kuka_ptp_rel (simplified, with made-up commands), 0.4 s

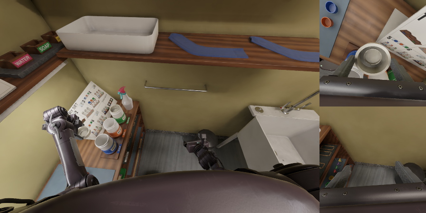R joints -14 63 -62 121 48 -33 42, 362 -238 986, 78 0 -62, 0 -100 0, 104. L joints 11 6 28 93 1 -102 72, 464 445 1023, 5 3 -100, 98 20 5, 84. Torso joints 946. Base. Head -7 53. Camera 128 -9 1650, 60 -7 -80, -12 -99 0

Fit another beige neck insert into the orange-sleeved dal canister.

R: PTP_REL {A1 -0.06, A2 0.02, A3 -0.03, A4 0.05, A5 0.12, A6 0.05, A7 -0.07}
L: PTP_REL {A1 6.85, A2 -0.01, A3 -11.97, A4 -5.95, A5 3.21, A6 -2.45, A7 8.00}
L: GRIP(81.3)
